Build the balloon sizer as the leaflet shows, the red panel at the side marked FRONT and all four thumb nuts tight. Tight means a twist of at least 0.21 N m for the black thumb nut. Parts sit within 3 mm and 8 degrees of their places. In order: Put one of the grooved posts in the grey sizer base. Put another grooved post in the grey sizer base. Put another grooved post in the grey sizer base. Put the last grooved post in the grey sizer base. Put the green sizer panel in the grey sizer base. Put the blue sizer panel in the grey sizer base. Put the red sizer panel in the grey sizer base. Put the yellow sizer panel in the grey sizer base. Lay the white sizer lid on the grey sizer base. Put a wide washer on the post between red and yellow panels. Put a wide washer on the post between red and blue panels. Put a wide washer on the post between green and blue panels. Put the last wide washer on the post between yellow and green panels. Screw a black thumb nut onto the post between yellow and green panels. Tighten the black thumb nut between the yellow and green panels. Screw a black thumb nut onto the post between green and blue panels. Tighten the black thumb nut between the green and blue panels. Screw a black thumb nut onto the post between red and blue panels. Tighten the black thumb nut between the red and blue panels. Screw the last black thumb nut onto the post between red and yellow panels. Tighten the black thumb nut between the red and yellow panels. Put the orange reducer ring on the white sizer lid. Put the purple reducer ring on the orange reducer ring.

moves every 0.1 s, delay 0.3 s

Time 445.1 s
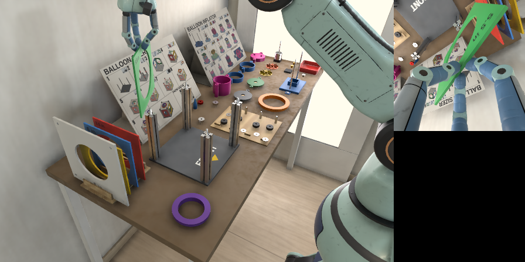C536 R463569444496600502402496520010t500493646i514509647m487509648e537521395

R521505522500514500500
R514504515500507500500
R507503507
hold
hold
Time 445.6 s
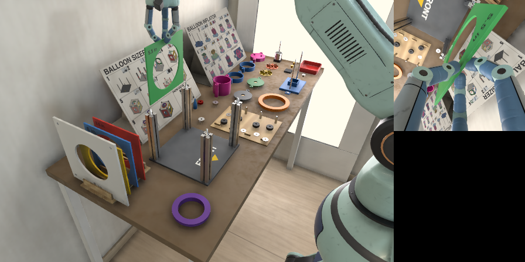C536 R476571457496600502415495553010t500493646i514509647m487509648e544518400

R498501499
R498502498501500500500
R497505498
R497508498501500499500
R498510499
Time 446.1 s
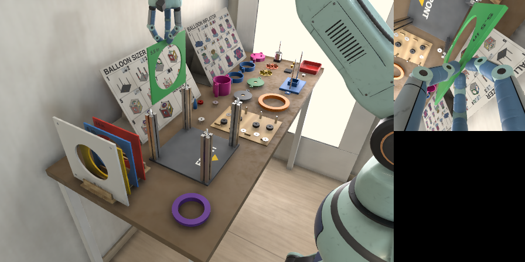C536 R476571458496600502415495553010t500493646i514509647m487509648e544518400

R499510500
R500508500
R500505500
R500502500
hold
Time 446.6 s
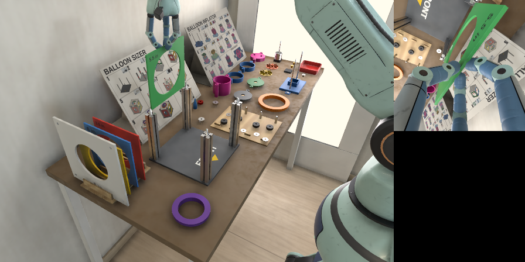C536 R475577457497600503415496553010t500493646i514509647m487509648e543518399

hold
hold
R501500499
hold
hold
hold
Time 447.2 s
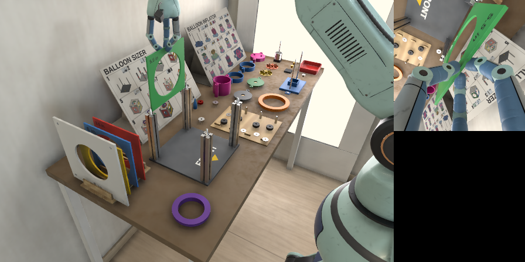C536 R475577457497600504415495553010t500493646i514509647m487509648e543517399

R501501499
R501503499
R500504499
R500505500
hold
R500501500
